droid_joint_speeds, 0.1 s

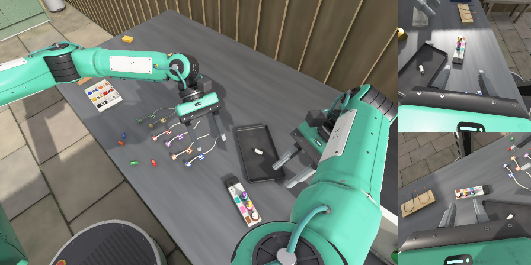R joints 98 39 -118 50 -47 115 35, 625 -402 961, -64 29 -72, 42 91 -1, 40. L joints 79 4 -81 69 -65 65 -58, 590 -202 946, -30 -67 -68, -92 40 0, 62. Torso joints 591. Camera 350 -451 1457, 38 46 -80, 68 -73 -9

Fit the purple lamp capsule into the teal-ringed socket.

[0.00, 0.00, 0.00, 0.00, 0.00, 0.00, 0.00, 0.64, 0.00, 0.00, 0.00, 0.00, 0.00, 0.00, 0.00, 0.43, 0.000]
